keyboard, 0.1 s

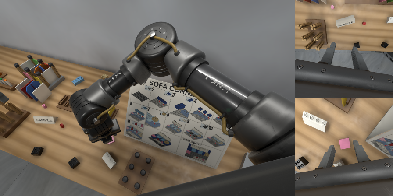R -170 590 251, -10 97 20, 91 0 42, 48. L -533 398 321, 0 100 0, 87 0 -49, 42. Base. Head -12 52. Camera 641, 0 79 62, 100 0 0

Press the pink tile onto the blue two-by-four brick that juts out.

R> f11 s1 e1
